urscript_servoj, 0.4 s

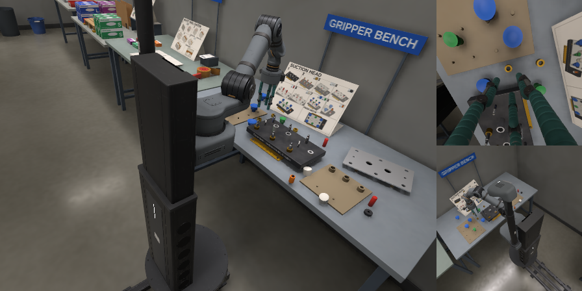R joints -5 -19 47 84 -15 58 72, 608 195 109, -1 0 -100, 89 46 -1, 46. Torso joints 785. Base. Camera -408 -629 748, 53 61 -59, 79 -60 8
servoj([-0.0949, -0.3336, 0.8277, 1.4596, -0.2651, 1.0121, 1.2483])
rq_move(163)
set_torso([0.785])
set_base([0.000, 0.000, 0.0000])

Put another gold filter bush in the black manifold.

servoj([-0.1098, -0.3316, 0.9355, 1.4363, -0.2316, 0.8984, 1.2953])
